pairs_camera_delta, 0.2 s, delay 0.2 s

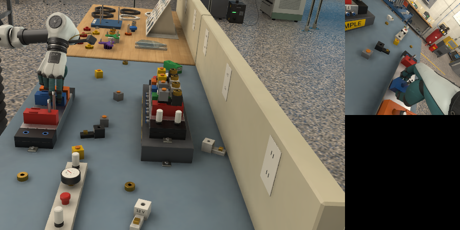R -361 -59 1185, -13 89 44, 4 44 -90, 26, tips 15 26 124, 24 67 125, 7 67 125, -10 43 56, -22 42 51. Base. Camera 564, 10 -89 -44

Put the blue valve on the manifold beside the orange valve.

position x=-1 y=+3 z=+2 rotation rx=+0.3 ry=-1.7 rz=-0.9 grip=-15 thumb thumb_x=+4 thumb_y=+29 thumb_z=-11 index index_x=-2 index_y=-16 index_z=-5 middle middle_x=-1 middle_y=-14 middle_z=-6 ring ring_x=+0 ring_y=+0 ring_z=+0 little little_x=+0 little_y=+0 little_z=+0 | base forward=+0 left=+0 turn_left=+0.0
